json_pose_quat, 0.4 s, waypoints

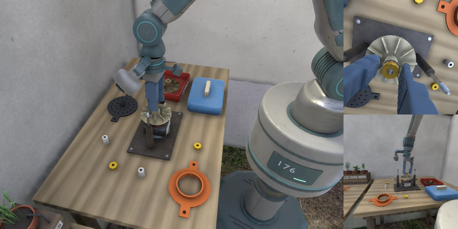R 283 -454 140, 8 3 -100, 96 26 9, 36. Base. Camera 711 -124 620, -61 -38 -69, -52 85 0
{"arm": {"position": [0.283, -0.454, 0.140], "rotation": [0.024, 0.609, 0.792, 0.036], "gripper": 0.036}, "base": [0.000, 0.000, 0.000]}

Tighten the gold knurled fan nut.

{"arm": {"position": [0.273, -0.444, 0.140], "rotation": [0.007, 0.173, 0.984, 0.049]}}
